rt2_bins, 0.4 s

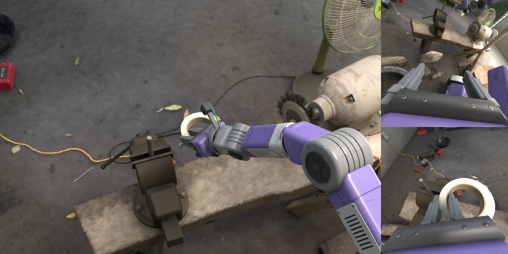R 559 -619 276, 67 -37 -64, -48 -88 0, 23. L 420 64 339, 7 -83 -55, -90 -29 32, 94. Camera 360 106 1325, 16 -58 -80, -97 -26 0

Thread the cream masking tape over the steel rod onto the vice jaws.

0 186 160 154 128 128 139 254 128 128 128 128 128 128 0
